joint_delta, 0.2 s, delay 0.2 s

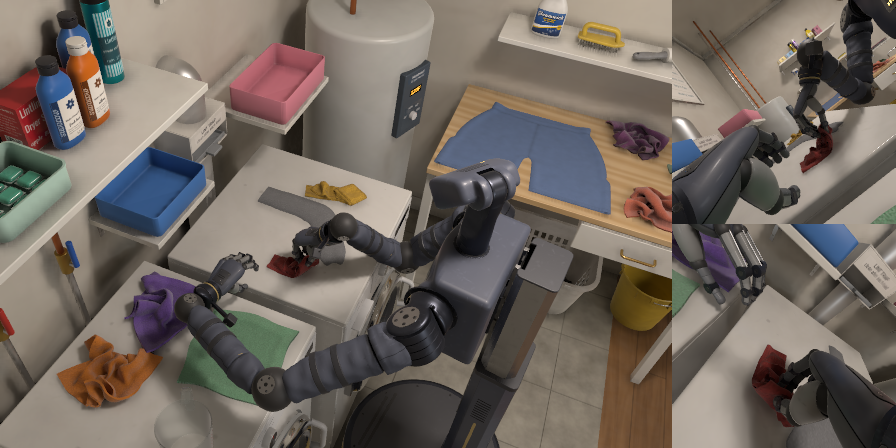R joints 32 -2 -40 115 -6 -112 39, 489 -8 894, 1 0 -100, 100 -4 1, 5, tips 15 38 124, 21 58 125, 4 58 125, -12 53 122, -27 56 109. L joints 58 41 -57 66 143 -74 -88, 573 147 924, -2 -67 -75, 2 75 -67, 41, tips 15 -19 124, 21 -75 126, 4 -75 126, -13 -75 122, -28 -78 110. Torso joints 642. Base. Camera -112 989 2224, 32 -63 -71, -86 -51 6

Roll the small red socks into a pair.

R503496502499505490496495t500504499i500497499m500499500r500500500l500500500 L500500500500500500500501t500501500i500500500m500500500l500501500 B500500500
